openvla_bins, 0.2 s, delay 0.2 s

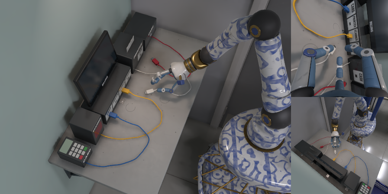R 49 -55 1466, -82 45 36, -47 -88 3, 35, tips 0 -26 146, 22 12 146, -22 13 147. Camera 1300, 0 -51 -86

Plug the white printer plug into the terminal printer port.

130 128 135 128 126 127 62 128 128 128 128 128 128 128 128 127
